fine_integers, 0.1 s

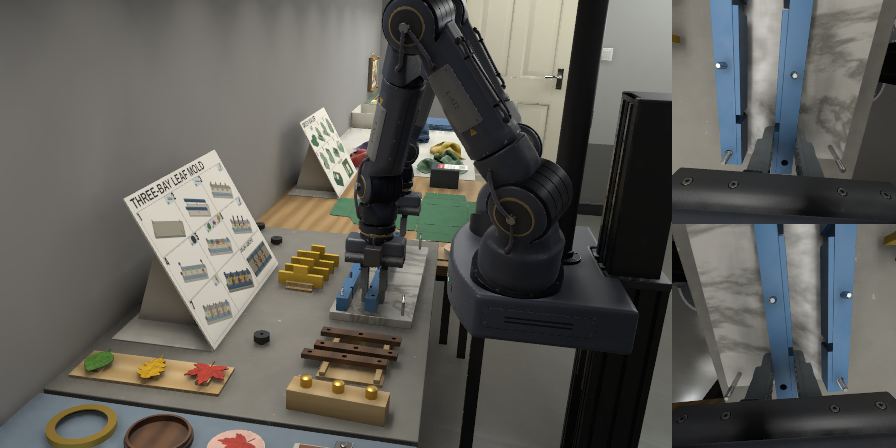R 313 -233 45, 0 0 -100, 100 -3 0, 22. L 320 105 45, 0 1 -100, -100 3 0, 22. Base. Camera 191 1263 570, 17 -94 -31, -98 -19 3
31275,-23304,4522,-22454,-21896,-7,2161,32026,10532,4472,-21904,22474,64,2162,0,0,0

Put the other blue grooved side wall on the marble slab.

30557,-23337,8373,-22455,-21901,-20,0,31307,10503,8336,-21896,22467,23,0,-3,-14,-1
